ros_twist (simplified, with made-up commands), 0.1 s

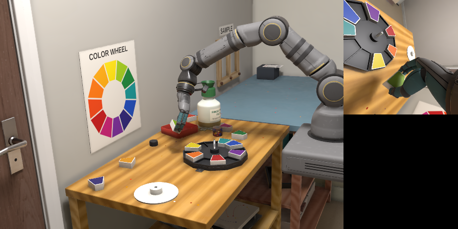R 545 159 103, 38 6 -92, -47 87 -14, 43, tips 13 12 105, 18 67 105, 4 67 105. Base. Camera -123 1344 552, 48 -83 -29, -87 -49 -6

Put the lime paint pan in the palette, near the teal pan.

twist: {linear: {x: -0.120, y: -0.088, z: -0.054}, angular: {x: -0.70, y: 0.76, z: 0.83}}
gripper: {position: 0.028}
thumb: {thumb_x: 0.000, thumb_y: 0.000, thumb_z: 0.000}
index: {index_x: 0.000, index_y: 0.000, index_z: 0.000}
middle: {middle_x: 0.000, middle_y: 0.000, middle_z: 0.000}
cmd_vel: {linear: {x: 0.000, y: 0.000}, angular: {z: 0.00}}
